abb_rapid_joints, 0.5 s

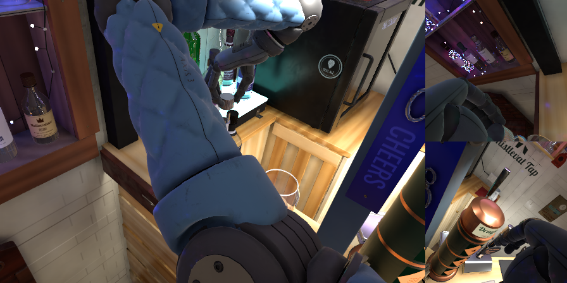R joints 144 7 -85 103 -72 93 -83, 294 56 1606, 0 0 -100, 100 0 0, 96, tips 17 -13 122, 29 106 124, 6 107 125, -18 107 121. L joints -29 117 30 99 92 -115 144, 362 548 1439, 0 0 -100, 60 -80 0, 23, tips 17 -27 123, 25 -65 125, 6 -68 125, -14 -59 121. Torso joints 679. Camera -114 207 1765, 62 48 -62, 66 -74 9
T_ROB_R: MoveAbsJ [143.6,7.1,-84.5,103.2,-72.3,93.4,-82.7], vmax, fine, tool0;
T_ROB_R: g_MoveTo 96.0;
T_ROB_R: Set_thumb [16.8,-12.7,121.9];
T_ROB_R: Set_index [29.1,105.9,123.5];
T_ROB_R: Set_middle [5.6,107.0,124.6];
T_ROB_R: Set_ring [-18.0,106.8,121.1];
T_ROB_L: MoveAbsJ [-28.9,117.0,29.6,98.6,91.8,-115.5,144.0], vmax, fine, tool0;
T_ROB_L: g_MoveTo 22.5;
T_ROB_L: Set_thumb [17.3,-27.2,123.1];
T_ROB_L: Set_index [25.1,-64.8,125.1];
T_ROB_L: Set_middle [5.6,-67.7,125.0];
T_ROB_L: Set_ring [-13.6,-58.5,121.4];
Set_torso [678.7];

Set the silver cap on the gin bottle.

T_ROB_R: MoveAbsJ [143.6,7.2,-84.6,103.1,-72.3,93.4,-82.7], vmax, fine, tool0;
T_ROB_L: MoveAbsJ [-27.9,118.4,24.8,98.8,92.6,-111.3,144.1], vmax, fine, tool0;
T_ROB_L: g_MoveTo 7.7;
T_ROB_L: Set_thumb [22.9,-61.9,108.2];
T_ROB_L: Set_index [23.1,-41.9,116.1];
T_ROB_L: Set_middle [5.6,-53.4,119.6];
T_ROB_L: Set_ring [-14.0,-59.4,121.4];
